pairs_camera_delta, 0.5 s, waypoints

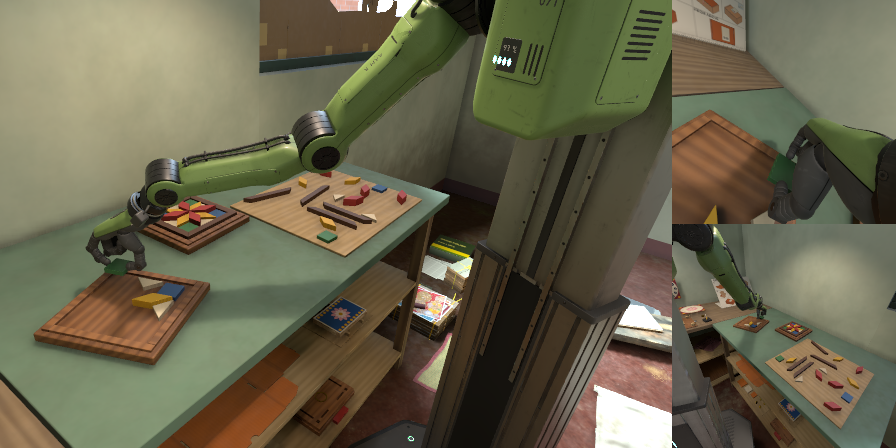R -428 88 858, -10 89 44, -98 -17 13, 21, tips 17 22 106, 17 71 108, 6 44 64, -10 42 57. Base. Camera 572, 9 -88 -47

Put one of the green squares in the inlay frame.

position x=+0 y=-1 z=+2 rotation rx=+0.0 ry=+0.0 rz=+0.1 grip=-15 thumb thumb_x=+0 thumb_y=+3 thumb_z=-1 index index_x=+1 index_y=-5 index_z=-1 middle middle_x=+0 middle_y=+0 middle_z=+0 ring ring_x=+0 ring_y=+0 ring_z=+0 | base forward=+0 left=+0 turn_left=+2.1
